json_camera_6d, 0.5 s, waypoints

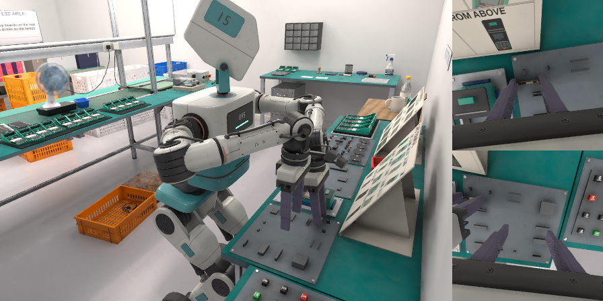R 178 180 855, 3 92 39, -51 35 -79, 80. L 298 211 996, 18 94 29, -51 34 -79, 46. Base. Camera 1361, -3 -92 -39
{"right": {"position": [0.178, 0.180, 0.855], "rotation": [0.862, 0.177, -0.475, -0.507, 0.349, -0.788], "gripper": 0.080}, "left": {"position": [0.298, 0.211, 0.996], "rotation": [0.840, 0.010, -0.542, -0.512, 0.344, -0.787], "gripper": 0.046}, "base": [0.000, 0.000, 0.000]}

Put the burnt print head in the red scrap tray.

{"right": {"position": [0.178, 0.180, 0.855], "rotation": [0.862, 0.174, -0.476, -0.506, 0.348, -0.789], "gripper": 0.080}, "left": {"position": [0.298, 0.193, 0.990], "rotation": [0.844, 0.008, -0.537, -0.507, 0.344, -0.791], "gripper": 0.040}, "base": [0.000, 0.000, 0.000]}
